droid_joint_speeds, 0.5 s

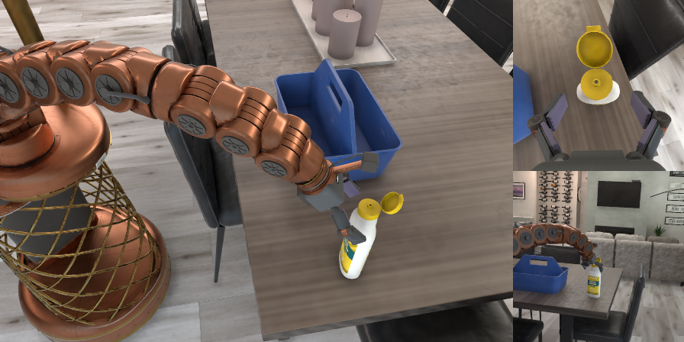R joints 9 21 -13 7 -153 -16 -22, 867 221 176, 57 33 -75, 50 -87 0, 96. Torso joints 505. Camera 954 -223 753, -39 55 -74, 81 58 0

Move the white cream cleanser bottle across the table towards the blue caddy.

[-0.06, 0.08, 0.03, -0.07, -0.19, -0.01, 0.09, 0.00, 0.000]
